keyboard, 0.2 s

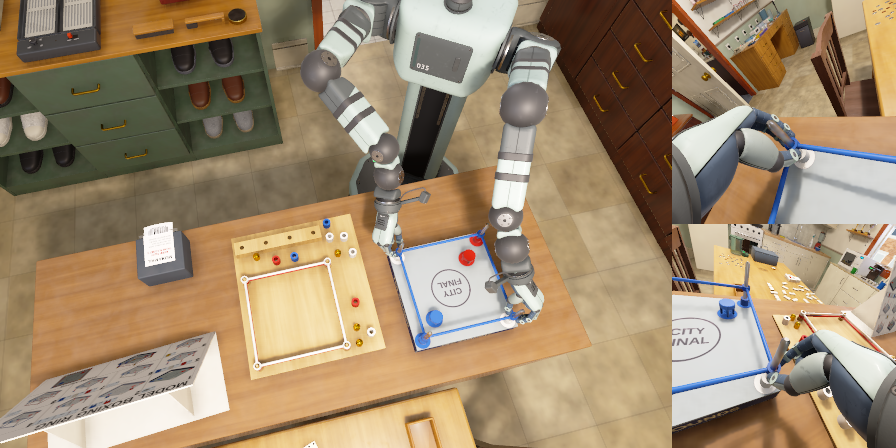R 144 1052 389, 41 88 -25, -54 2 -84, 5, tips 13 28 104, 13 52 105, 5 38 53, -8 37 47. L 413 1050 223, -17 95 -27, -84 0 54, 13, tips 12 -27 104, 20 -53 105, 5 -52 105, -9 -36 47. Base. Camera 1137, -1 92 40, 100 1 0

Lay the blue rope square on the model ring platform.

R> f14 x5 L> f14 x13
